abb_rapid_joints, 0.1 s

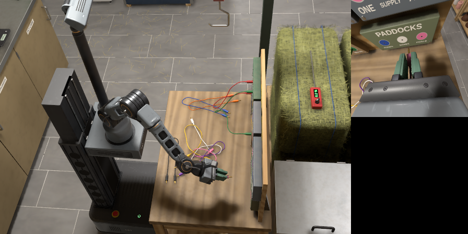R joints 34 36 101 -72 -34 -131, 612 -254 169, 87 5 -49, 5 -100 -1, 12. Torso joints 524. Base. Camera 699 -1162 1812, -17 59 -79, 98 14 -10
MoveAbsJ [34.1,35.7,101.1,-71.6,-33.8,-131.3], vmax, fine, tool0;
g_MoveTo 11.6;
Set_torso [524.0];
Set_base [0.0,0.0,0.0];

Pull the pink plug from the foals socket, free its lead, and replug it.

MoveAbsJ [32.0,26.7,108.7,-71.4,-33.0,-130.3], vmax, fine, tool0;
g_MoveTo 0.0;
